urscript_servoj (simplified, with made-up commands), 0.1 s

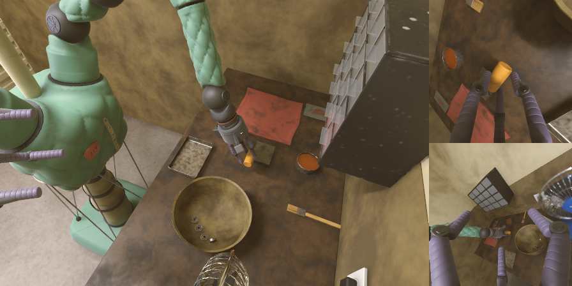R joints 37 -24 23 130 92 64 43, 438 -252 478, 83 55 -7, 54 -84 -12, 102. L joints 0 51 2 102 72 -18 68, 651 149 83, 49 0 -87, -44 -87 -24, 40. Torso joints 357. Camera 727 -358 767, -22 58 -78, 92 38 2
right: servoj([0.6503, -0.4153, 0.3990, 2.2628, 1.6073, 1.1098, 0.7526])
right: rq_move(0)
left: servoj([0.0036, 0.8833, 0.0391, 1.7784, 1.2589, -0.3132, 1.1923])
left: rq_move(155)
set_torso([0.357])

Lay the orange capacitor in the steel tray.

right: servoj([0.6509, -0.4162, 0.3988, 2.2634, 1.6069, 1.1102, 0.7528])
left: servoj([-0.0010, 0.8588, 0.0576, 1.7995, 1.2192, -0.3203, 1.2391])
left: rq_move(178)
